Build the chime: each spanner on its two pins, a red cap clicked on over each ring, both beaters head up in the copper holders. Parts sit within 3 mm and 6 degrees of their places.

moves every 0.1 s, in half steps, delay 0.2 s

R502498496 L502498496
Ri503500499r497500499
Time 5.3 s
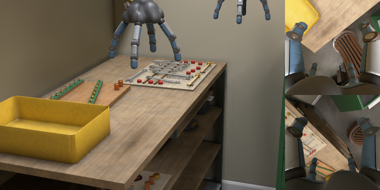C519 R603582757500600500470500405195t500390679i609500679m500609679r391500679e675517681 L495590621500600500530500595196t500610679i610500679m500390679r390500679e596516598

Ri513500494r487500494
Ri523500489r477500489
Ri526500486r474500486
Ri521500486r479500486
Ri514500489r486500489
Ri509500493r491500493
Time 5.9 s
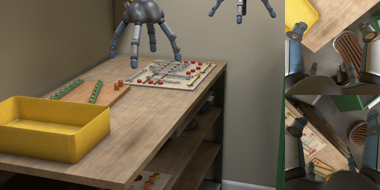C519 R603582757500600500470500405195t500390679i635500667m500609679r365500667e675517681 L495589621500600500530500595196t500610679i610500679m500390679r390500679e596516598

hold
Rt500501500
R508502496500504500500t500506500m500494500 L493502486500498500500
R522512495500510500500t500511500m500489500 L480506465500494500500
R534520492500514500500t500511500m500489500 L467510442500490500500
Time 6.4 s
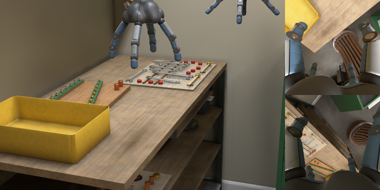C519 R603582757500600500470500405195t500391679i645500658m500609679r355500658e675517681 L495590621500600500530500595196t500610679i610500679m500390679r390500679e596516598

R541524490502518500500t500509500m500489500 L456514424502488500500
R549528489502522500500t500506500m500489500 L453516411502486500500
R553532489500524500500t500505500m500489500 L453516407500486500500
R555534491500524500500t500505500m500489500 L455516408500488500500
R557536491500524500500t500507500m500489500e500518462 L459516408500488500500
